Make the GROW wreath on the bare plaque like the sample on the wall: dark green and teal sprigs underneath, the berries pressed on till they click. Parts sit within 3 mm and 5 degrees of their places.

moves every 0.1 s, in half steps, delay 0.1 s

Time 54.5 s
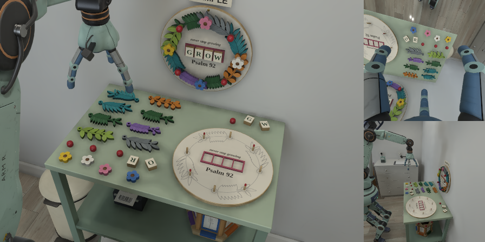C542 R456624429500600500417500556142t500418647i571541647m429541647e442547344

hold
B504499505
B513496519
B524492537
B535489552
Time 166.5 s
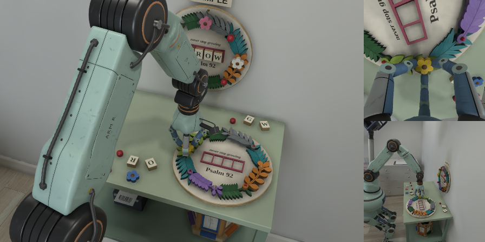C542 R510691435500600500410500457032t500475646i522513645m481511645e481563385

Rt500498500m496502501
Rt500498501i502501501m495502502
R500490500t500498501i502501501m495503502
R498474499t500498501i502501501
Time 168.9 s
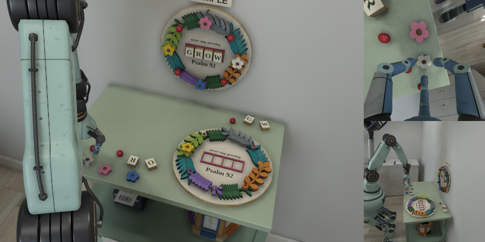C542 R434692425500600500407500463044t500470647i526515647m474515646e449556382

R501520503
R501528503
R500528500
R500520500
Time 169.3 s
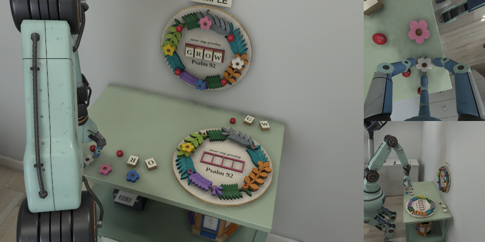C542 R434697426500600500407500463044t500470647i526515647m474515646e449558385

hold
hold
Rt500505500i496498500m504498500
hold
Rt500505500
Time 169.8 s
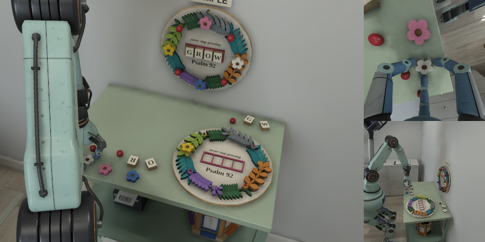C542 R434698426500600500407500463041t500472647i525515646m475514646e448559387

Rt500505500i496498500m504498500
Rt500505500i496498500m504498500
Rt500505500i496498500m504498500
R498504499t500501499i501500500m504498500
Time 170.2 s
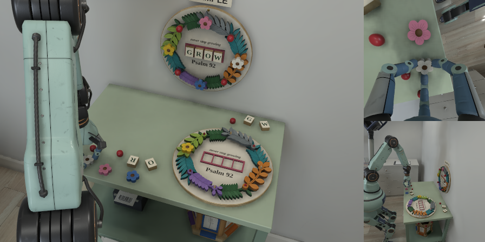C542 R435698426500600500407500463032t500476647i521513647m479512646e448559387

R498504499t500500499i501500500m501499500
Rt500507498i494496498m505497498
Rt500512496i487493495m511494495
R501500498t500516494i482490492m515491492
R503486499t500514494
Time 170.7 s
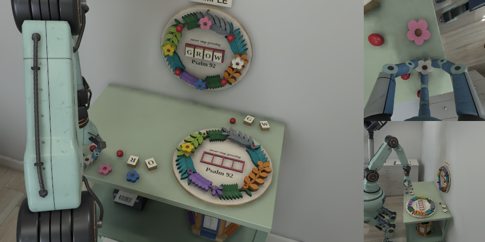C542 R434698426500600500407500463028t500478647i520512646m482511646e448559387

R513468501500504500500t500511495i486491493m512493494
R548462497500514500500t500509496i489492495m509495496
R586464493500522500500
R608470492500528500500
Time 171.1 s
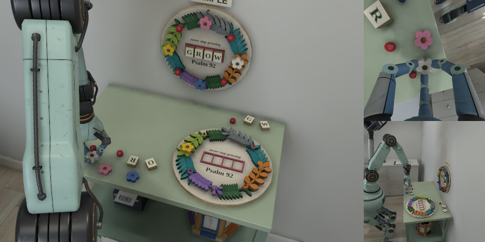C542 R441692425500600500405500469028t500478646i520513646m482511646e451556382

R615478491500530500500t500510496m510494495
R617484492500532500500t500511495i487491493m512493494
R621486492501532498500t500513494i485490492m514493493
R620488491499530497500i484489492m514492493
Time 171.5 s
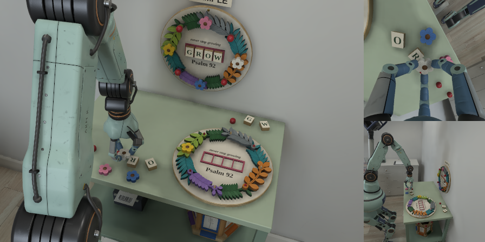C542 R467687424499600501400499492028t500478646i520512646m482511646e461552376

R620490491498532499500
R619492493498532499500t500513495m514492493
R619494493499530497500
R619496493499530497500
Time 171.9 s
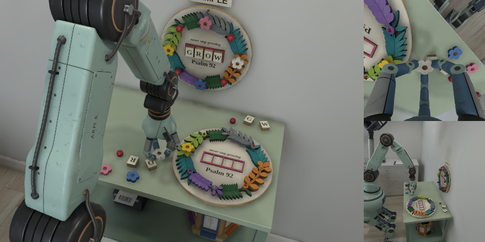C542 R493685422499600500401499516028t500478646i520512646m482511646e470553374

R619496493499532497500
R620496491499532497500
R620498491501530498500
R620500491501532498500
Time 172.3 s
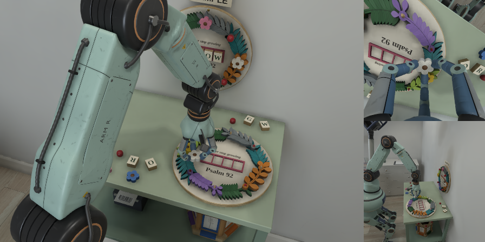C542 R520684421499600500408499539027t500478646i520512646m482511646e481556375

R620500491499532497500
R619502493498532499500
R617504492500530500500
R612508492501528498500
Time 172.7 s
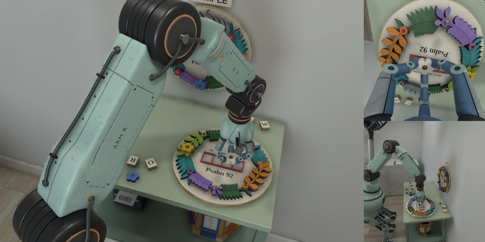C542 R546685419499600500420499560027t500478646i520512646m482511646e494564377

R602512493499526497500t500509497i490491495m510495496
R574518495499520497500
R543520497501512498500t500510496i488490494m511494495
R516514500t500510496i489492495m509495496
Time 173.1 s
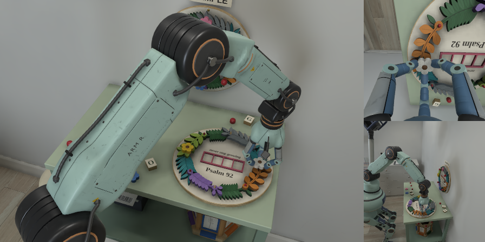C542 R565688418499600500432500573028t500478647i520512646m482511646e506573378

hold
hold
R500498500
hold
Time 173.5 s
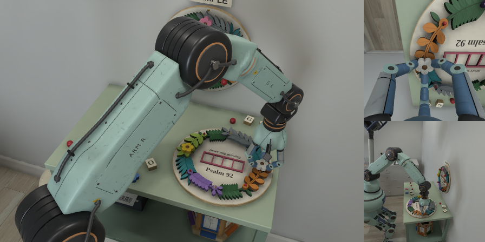C542 R566689418500600500432500574028t500478647i521512646m482511646e508575378

R500498500500502500500
R501498503
R501502503
R500506500
R500508500
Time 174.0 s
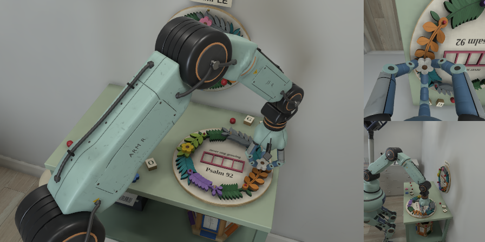C542 R567689418500600500433500574028t500478647i521512646m482511646e508575378

R500508500
R500508500
R500510500
hold
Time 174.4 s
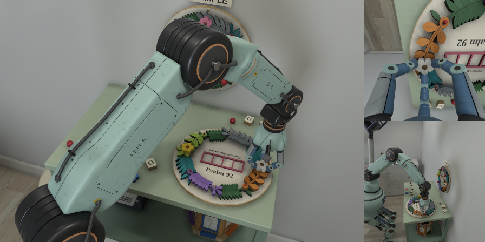C542 R566690418500600500433500574028t500478647i521512646m482511646e508576379

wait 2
Rt500505498i494496497m504498498
Rt500500501i499500500m501500500
Rt500498500i502501500m498501500
Rt500496500i504502500m496502500
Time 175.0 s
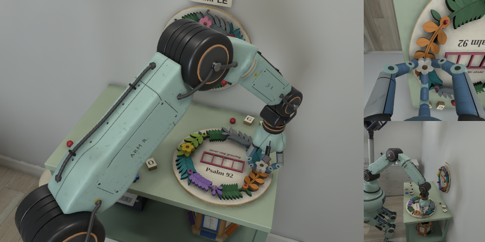C542 R566691418500600500433500574029t500477647i521512646m482511646e509576379

Rt500492499i506503500m493504500
Rt500492499i507503500
Ri505502500
Rt500499500i503502500
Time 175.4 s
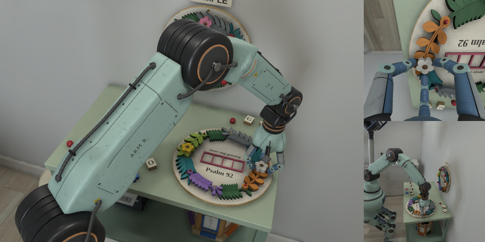C542 R566691418500600500433500574042t500470647i526515646m476514646e509576379

R500492500i502501500
R497474501i501501500m499500500
R475464500i498499500
R436468501
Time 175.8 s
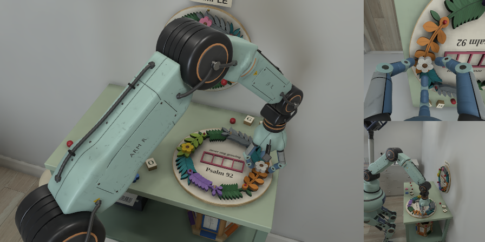C542 R566689418500600500433500574046t500469646i529516646m474515646e508575378

R403478501
R389486502
R383492501
R383496501
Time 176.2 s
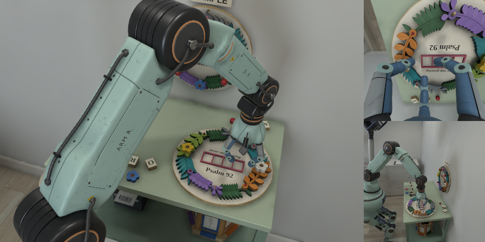C542 R547683418500600500433500574045t500469647i527515646m474515646e496564376

R384498502
R385500500
R383502501
R383502501
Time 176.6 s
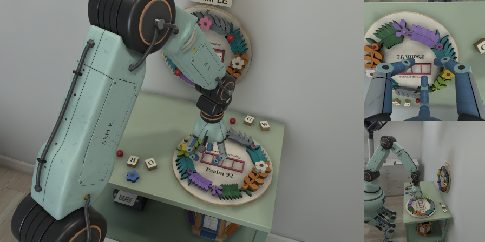C542 R522683418501600500433500574045t500469647i527515646m474515646e482556374

R383504501
R383506501
R384508502
R383508501
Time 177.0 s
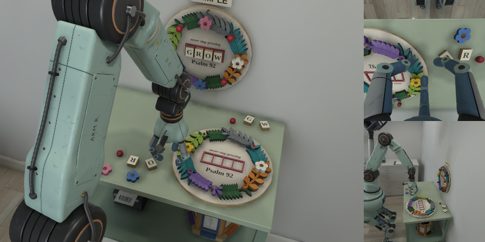C542 R496684418501600500433500574045t500469647i527515646m474515646e471551371

R384510502
R383512501
R389516502
R393522502
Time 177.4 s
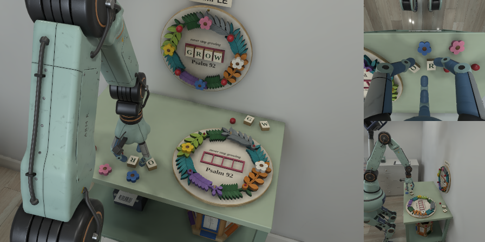C542 R470686417501600500433501574045t500469647i527515646m474515646e462550371

R414526502
R444528501
R472524500
hold
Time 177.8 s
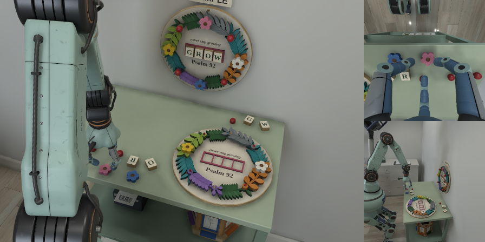C542 R451691417501600500433501574045t500469647i527515646m474515646e456552376

hold
hold
R499514502500498500500
R499526502500496500500
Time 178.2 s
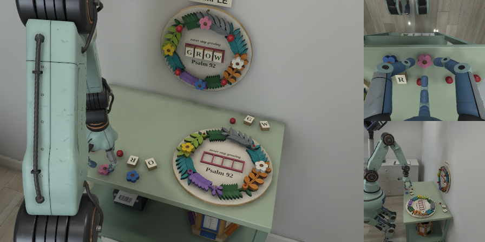C542 R450692417500600500433500574045t500469647i527515646m474515646e456553377

R501528503
R500524500
R500514500
hold
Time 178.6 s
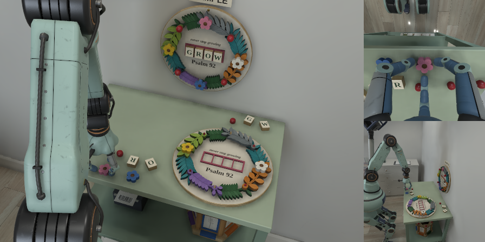C542 R450698418500600500432500573045t500469647i527515646m474515646e456556382

R500502500
hold
Rt500505500i496498500m503498500
hold
Rm503498500
Rt500505500i497498500m503498500
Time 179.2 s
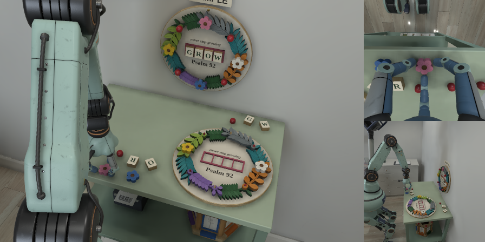C542 R450698417500600500432500573040t500472647i525514646m475514646e456556383

Rt500505500i497498500m503498500
Rt500505500i497498500m503498500
Rt500501500i501500501m504498501
hold
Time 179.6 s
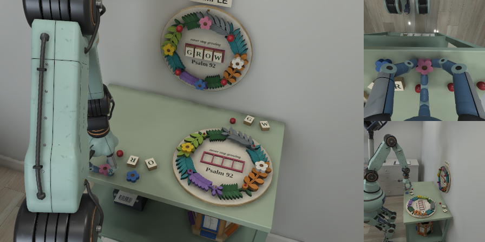C542 R450698417500600500432501573033t500475647i522513646m479512646e456556383

Rt500502499i499500500m501500500
Rt500507497i492496497m506497497
Rt500512495i486493494m511494494
Rt500514494i482490491m515492492
R502498501t500513495i483490492
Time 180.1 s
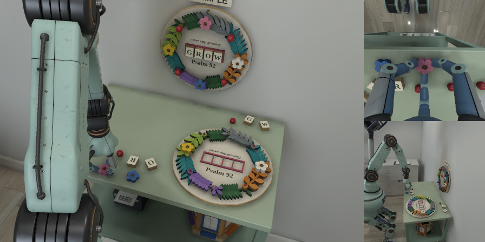C542 R450698417500600500432500573029t500477646i521512646m482510646e456556383

R503484502
R511468504
R542460515
R577460527i484489492
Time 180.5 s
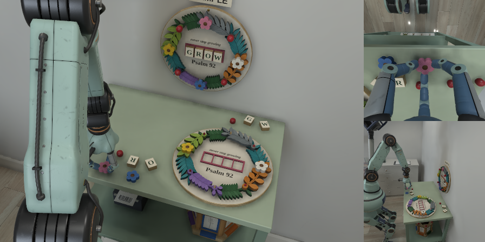C542 R451695418500600500432500573027t500479646i520513646m482510645e456554380

R599466537
R606474539
R606482539
R610486541
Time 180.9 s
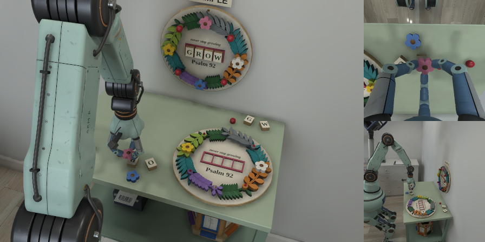C542 R471688425499600500432500573027t500479646i520512646m482510645e464553377

R613488540
R611490539501502498500i485488492m513494494
R608492540
R610494541
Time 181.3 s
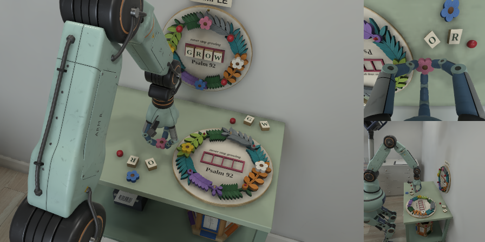C542 R495685434499600500432499573027t500479646i520512646m482510645e473557380

R611496539
R611498539
R610500541
R610502541
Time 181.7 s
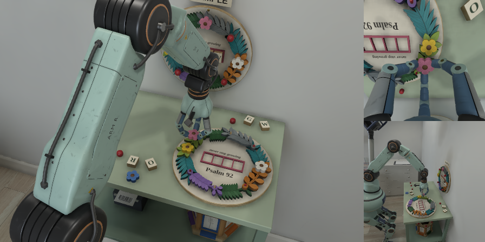C542 R520684443499600500432499573027t500478646i521512646m483510645e484566386

R605508538
R593512534
R564518525
R538522514
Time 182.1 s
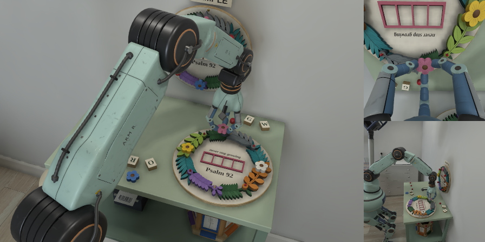C542 R543685452499600500432499573027t500478646i521512646m483510645e496579392

R515514506
R503504502
hold
hold
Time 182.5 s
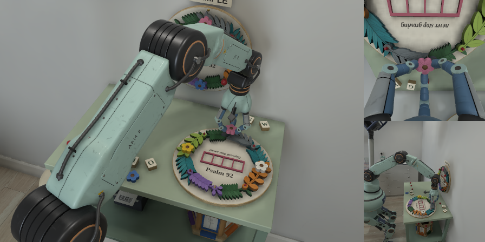C542 R548688454500600500432500573027t500478646i521512646m483510645e500584394

R500502500498504499500
R501504498498506499500m513495494
R501506498500504500500
R500506500
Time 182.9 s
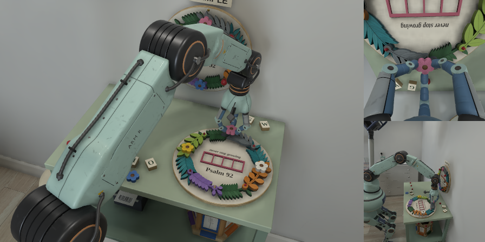C542 R548689454500600500434500575027t500478646i521512646m483510645e500584394

R500508500
R500508500
R500508500
R500508500
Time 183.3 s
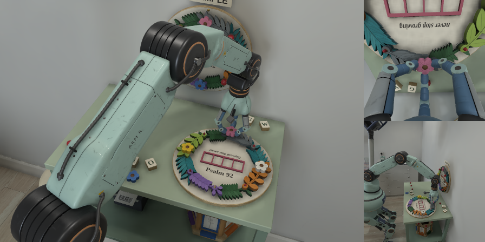C542 R548690454500600500434500575027t500478646i521512646m483510645e500585395

R500506500
hold
Rt501511495m512495495
hold
Rt501509496i488492494m509496496
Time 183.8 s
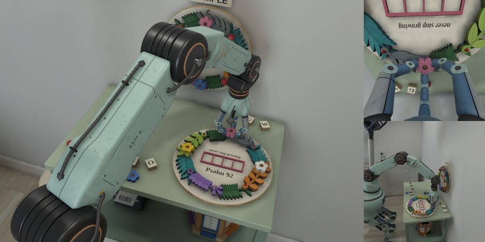C542 R548691454500600500434500575027t500478646i521512646m483510645e500586395

Rt500503499i496497499m503499499
Rt500499500i501500500m499501500
Rt500497500i503501500m497502500
Rt500495500i504502500m496502500
Rt500493500i505503500m493504500
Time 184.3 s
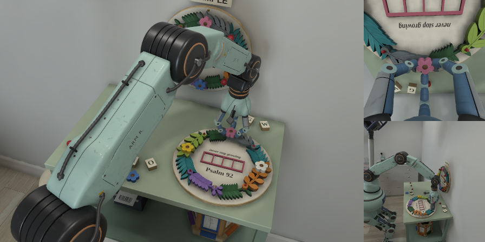C542 R548691454500600500434500575032t500476646i523513646m481512645e500586395

Ri506504500m494503501
hold
R500498500i504503501m497501501
R500484500i503502501
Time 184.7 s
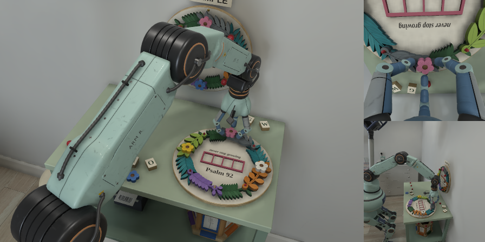C542 R548691454500600500434500575045t500470646i528516646m475515646e500586395

R493468496i499499501
R463464479500506500500i497498500
R430470461500512500500
R409480449500514500500
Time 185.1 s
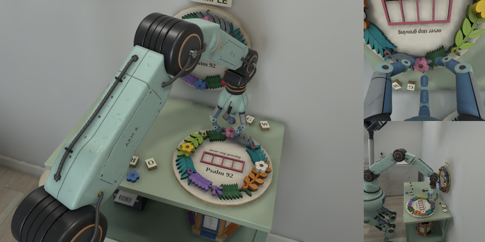C542 R543685451500600500437500577046t500470646i528516647m474515646e497580393

R401490444499514502500
R399496443499514502500
R399500443499514502500
R399502443499514502500
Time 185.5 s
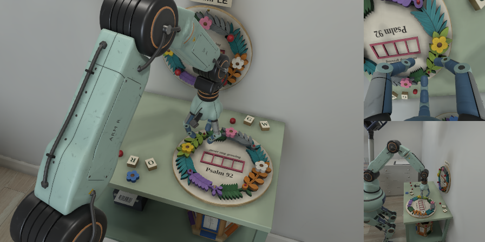C542 R521683438501600500445500584045t500470646i527516647m474515646e485565384

R399504443499516502500
R401506444499516502500
R401508444499514502500
R401512444499514502500
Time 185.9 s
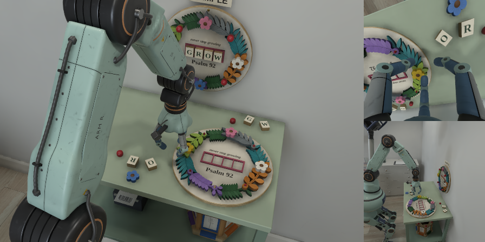C542 R498684426500600500456500590045t500470646i527516647m474515646e474555377

R402516445499514502500
R406520447499514502500
R418524454499512502500
R444528469499508502500
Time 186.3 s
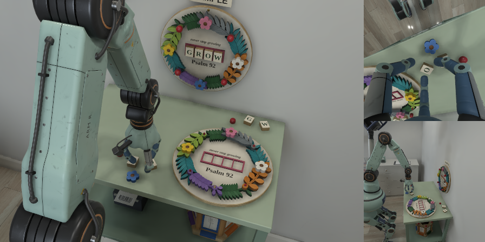C542 R477688413500600500466500594045t500470646i527516647m474515646e466550371

R470528483499506502500
R488518493
hold
hold
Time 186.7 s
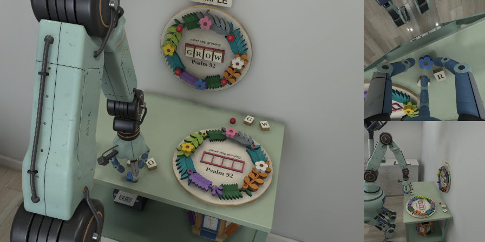C542 R471693410500600500469500595045t500470646i527516647m474515646e464551373

hold
R500514500
R500526500
R499528502
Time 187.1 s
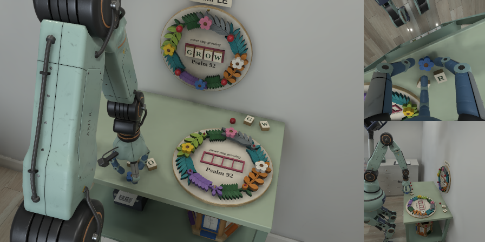C542 R471695410500600500469500595045t500470646i527516647m474515646e465552374

R500524500
R500514500
hold
hold
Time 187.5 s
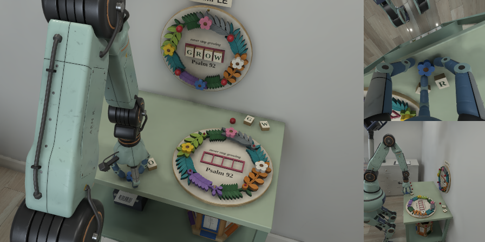C542 R471698410500600500469500595045t500470646i527515646m474515646e466554379

Rt500504500i496498500m504498500
hold
hold
Rt500504500i496498500m504498500
Rt500504500i496498500m504498500
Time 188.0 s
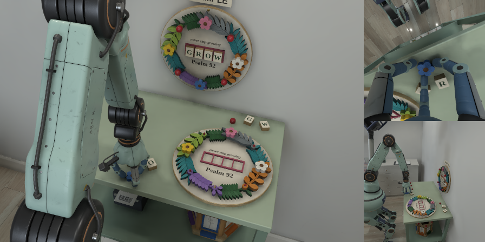C542 R471698410500600500469500595038t500473646i524514646m477513646e466554379

Ri496498500
Rt500504500i496498500m504498500
Rt500504500i501500500m500501500
Rt500499500i499499500m501500500
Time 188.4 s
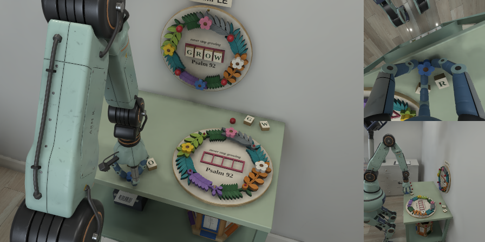C542 R471698410500600500469500595032t500477646i522513647m479512647e466554379

Rt500503498i493496497m507496497
Rt500508496i486492494m513492494
Rt500512495i483490492m517490492
R501492498i484492493
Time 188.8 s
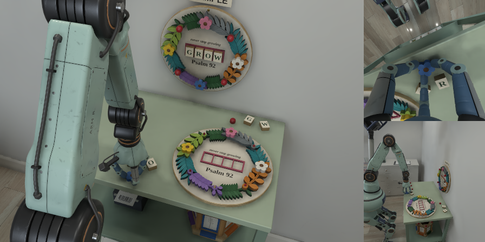C542 R471699410500600500469500595028t500479645i520511646m480511646e466555379

R503476499m516492493
R523464497
R555458487
R582460480
